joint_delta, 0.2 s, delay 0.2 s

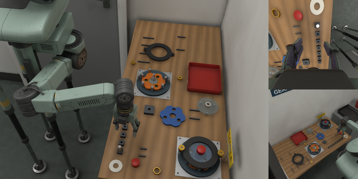R joints 103 102 -74 111 -72 99 -71, 535 -307 123, 1 1 -100, -99 13 0, 68. Torso joints 593. Base. Camera 666 -957 1140, -10 65 -76, 99 15 0

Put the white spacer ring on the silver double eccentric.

R536508457394473492295500 B500500500
